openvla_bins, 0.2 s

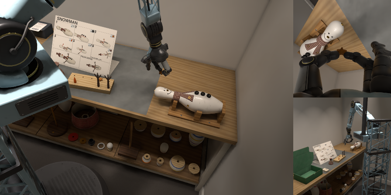R 86 -142 1232, 23 67 71, -56 -51 66, 11, tips 0 -20 158, 30 95 176, 0 14 160, -30 95 176. Base. Camera 961, 10 -70 -71

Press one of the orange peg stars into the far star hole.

134 129 127 124 131 131 0 128 128 128 128 128 128 128 127 127 128 128 128 128 128 128
